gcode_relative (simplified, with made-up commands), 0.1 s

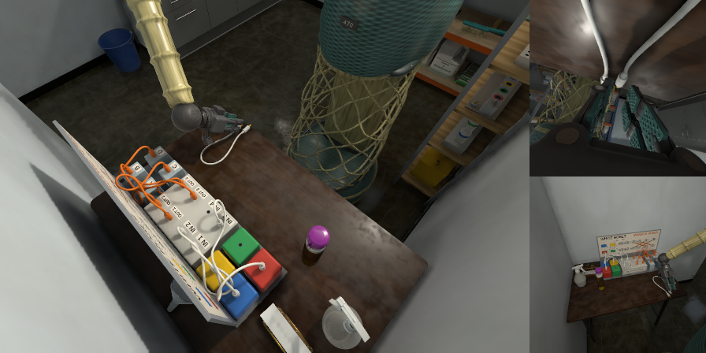R 529 -213 49, -71 4 -71, -6 -100 0, 27. Base. Camera 951 336 801, -36 -35 -86, -65 76 -4

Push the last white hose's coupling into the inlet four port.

G91 G1 X-1.0 Y0.1 Z-5.7
